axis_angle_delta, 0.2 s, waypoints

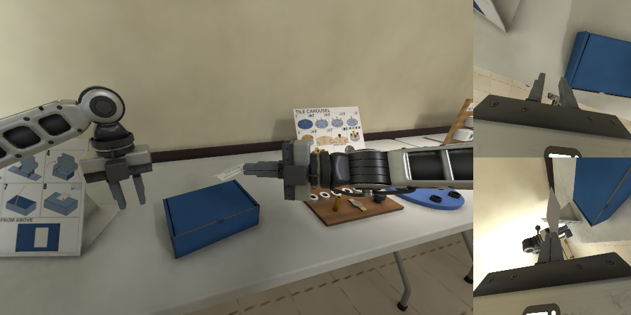R 459 -31 233, 34 92 -17, -22 -10 -97, 0. L 443 233 162, 0 0 -100, 42 -91 0, 28. Base. Camera 132 0 411, 91 -1 -42, -1 -100 0

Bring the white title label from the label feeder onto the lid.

right position: 0.0 0.0 0.0
left position: 0.0 0.0 0.0
